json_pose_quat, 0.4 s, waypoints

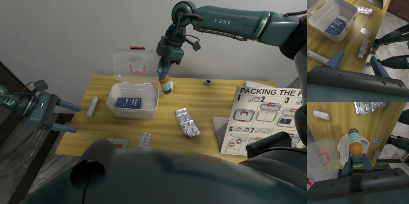R 494 -196 1005, 0 29 -96, -100 6 2, 28. L 434 158 934, -9 -65 -75, -99 13 1, 80. Base. Head -19 51. Camera 101 -25 1348, 59 -21 -78, -33 -94 0
{"right": {"position": [0.494, -0.196, 1.005], "rotation": [0.103, -0.676, 0.722, 0.107], "gripper": 0.028}, "left": {"position": [0.434, 0.158, 0.934], "rotation": [0.268, 0.621, -0.701, 0.229], "gripper": 0.080}, "base": [0.000, 0.000, 0.000], "head": [-0.334, 0.894]}

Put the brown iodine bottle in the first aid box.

{"right": {"position": [0.493, -0.125, 0.998], "rotation": [0.197, -0.681, 0.679, 0.190], "gripper": 0.001}, "left": {"position": [0.434, 0.157, 0.934]}}
